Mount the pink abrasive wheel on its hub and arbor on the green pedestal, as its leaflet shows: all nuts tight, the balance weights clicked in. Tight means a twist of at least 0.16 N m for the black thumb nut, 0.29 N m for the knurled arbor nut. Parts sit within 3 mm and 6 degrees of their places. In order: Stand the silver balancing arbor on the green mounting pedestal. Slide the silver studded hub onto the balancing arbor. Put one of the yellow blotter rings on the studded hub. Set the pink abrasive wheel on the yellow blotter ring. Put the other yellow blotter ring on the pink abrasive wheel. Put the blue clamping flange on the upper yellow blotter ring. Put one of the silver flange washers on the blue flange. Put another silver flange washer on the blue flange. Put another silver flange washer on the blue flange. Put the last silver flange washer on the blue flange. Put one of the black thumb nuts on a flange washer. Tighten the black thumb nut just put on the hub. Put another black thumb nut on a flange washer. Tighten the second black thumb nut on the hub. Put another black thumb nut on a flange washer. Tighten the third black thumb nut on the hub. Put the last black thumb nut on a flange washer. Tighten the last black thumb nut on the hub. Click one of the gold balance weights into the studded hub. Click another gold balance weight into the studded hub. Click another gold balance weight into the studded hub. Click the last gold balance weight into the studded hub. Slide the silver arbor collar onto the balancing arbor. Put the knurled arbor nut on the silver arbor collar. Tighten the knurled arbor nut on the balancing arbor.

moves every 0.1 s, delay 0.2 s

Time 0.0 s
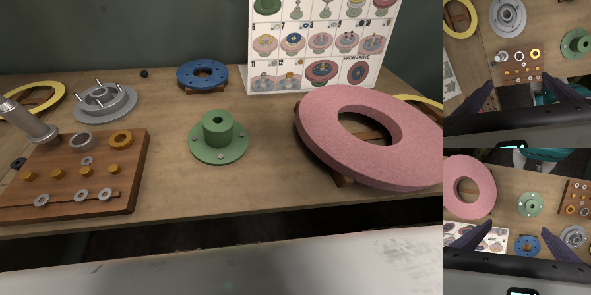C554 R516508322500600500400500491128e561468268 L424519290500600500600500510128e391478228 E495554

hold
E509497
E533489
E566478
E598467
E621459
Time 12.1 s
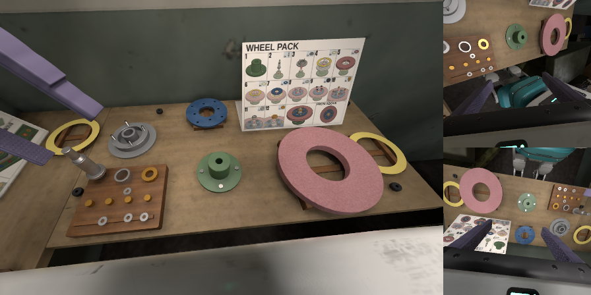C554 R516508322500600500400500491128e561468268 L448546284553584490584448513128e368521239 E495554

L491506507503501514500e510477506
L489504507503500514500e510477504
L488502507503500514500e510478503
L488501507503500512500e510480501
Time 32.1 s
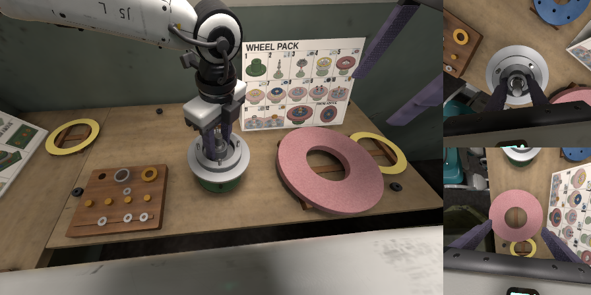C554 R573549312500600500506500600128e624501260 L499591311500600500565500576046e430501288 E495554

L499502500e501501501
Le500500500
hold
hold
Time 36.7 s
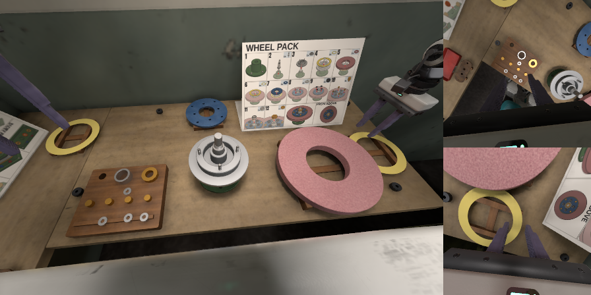C554 R633612347500600500473500596042e626528274 L430550289500600500565500576056e374504242 E495554

R499517500
R499514500
R499507500
R500502500
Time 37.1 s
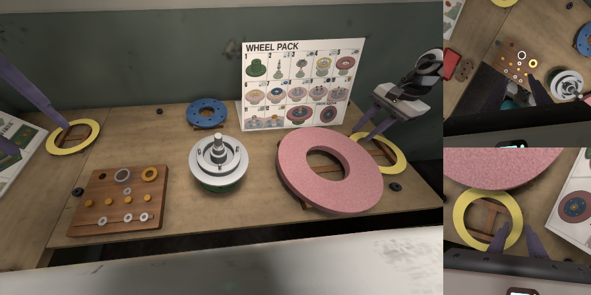C554 R633618347499600500473500596042e625530275 L430550289500600500565500576056e374503242 E495554

hold
R500500500500500500460
R500500500500500500460
R500500500500500500460
hold
R500500500500500500474
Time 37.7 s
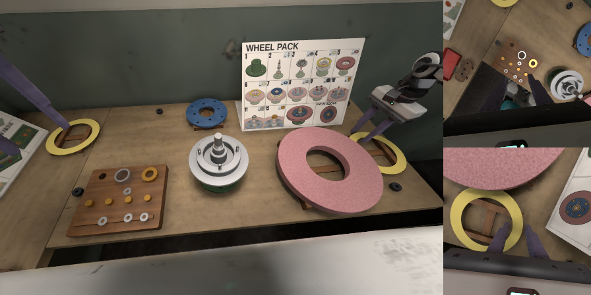C554 R633619347500600500473500596042e625531275 L430550289500600500565500576056e375503243 E495554

hold
R501499500
R505499501
R510498501
R512499501
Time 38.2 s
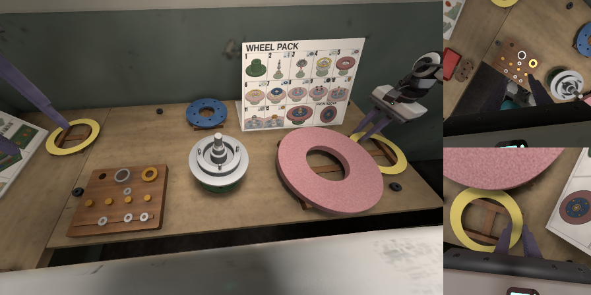C554 R633619347500600500473500596025e625531275 L430550289500600500565500576056e375503243 E495554

R511499501
R507499501
hold
R500500500
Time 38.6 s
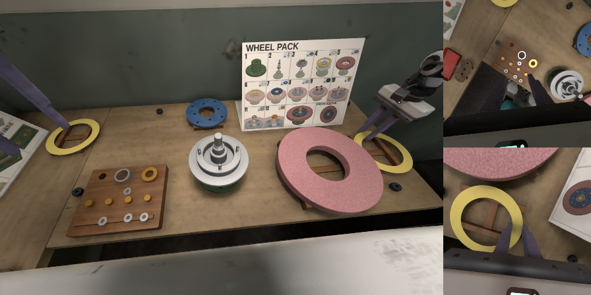C554 R638618347499600500473500596025e625531276 L430550289500600500565500576056e375503243 E495554

hold
R500498500
R500487500500501500500
R500474500500502500500
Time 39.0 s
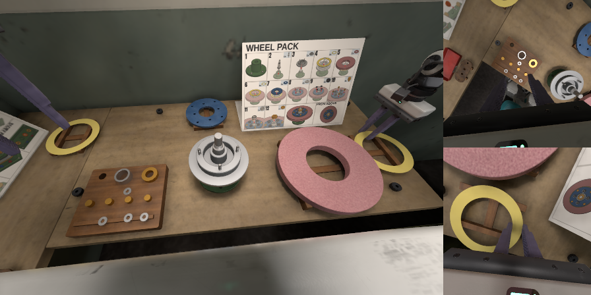C554 R638618347500600500473500596025e624532276 L430550289500600500565500576056e375503243 E495554

R500462500500504500500 L500500500
R500453500500506500500
R500449500500508500500
R500448500500509500500
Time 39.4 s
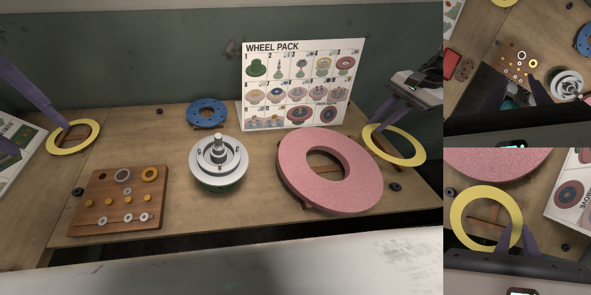C554 R638605347500600501477499597025e626528274 L430550289500600500565500576056e375503243 E495554

R497448500501510500500
R493449499501510500500
R484453497501511500500e497480497
R474459495501513500500
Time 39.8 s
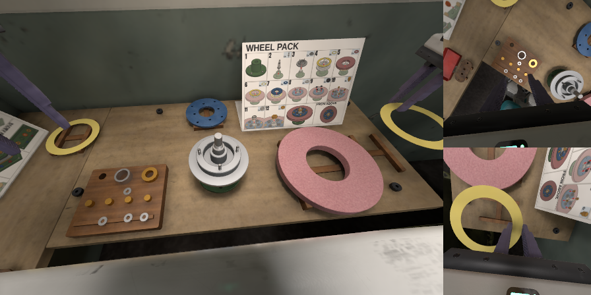C554 R637581347500600503492497600025e626521272 L430550289500600500565500576056e375503243 E495554

R463469493500512500500
R455480492500511500500
R451490491501511500500
R449496491501510501500
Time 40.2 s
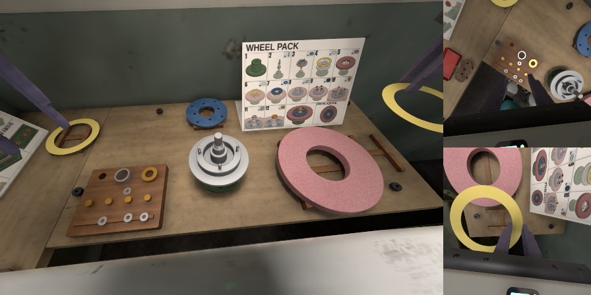C554 R624565345501600504510496599025e625514269 L430550289500600500565500576056e375503243 E495554

R449499490501510501500
R448500491501509501500e496492502
R448500491500509501500
R448500490500509501500
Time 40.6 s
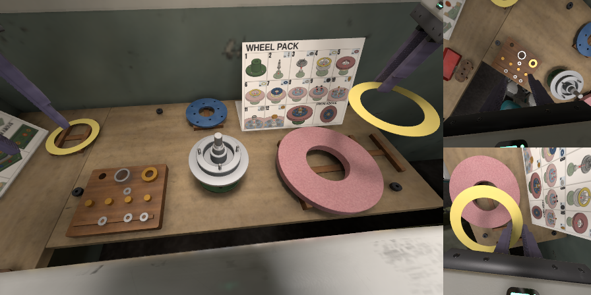C554 R602563341503600506526493596025e625512268 L430550289500600500565500576056e375503243 E495554

R449501490501509501500
R449501490501510500500
R449500491500510500500e481484514
R448500491500509501500e478482514
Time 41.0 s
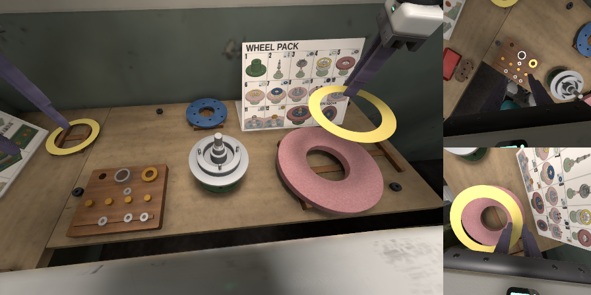C554 R579563336504600507539492592025e621508271 L430550289500600500565500576056e375503243 E495554

R449500490501509501500
R449499490501509500500
R449499491501509500500
R449500491501509500500
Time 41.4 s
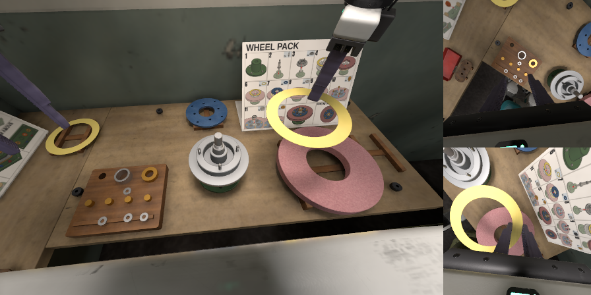C554 R556562332505600507552491585025e611500278 L430550289500600500565500576056e375503243 E495554

R450500491501509501500e465484514
R451501490501509501500e462484512
R452502491501509500500
R455506492501508500500
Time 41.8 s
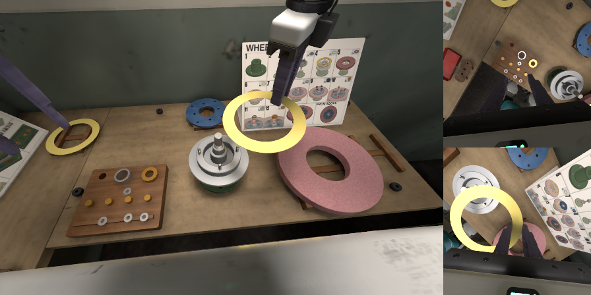C554 R533563328507599508564489576025e596494286 L430550289500600500565500576056e375503243 E495554

R463514493501507501500
R473523495501505501500
R487531497
R496535499
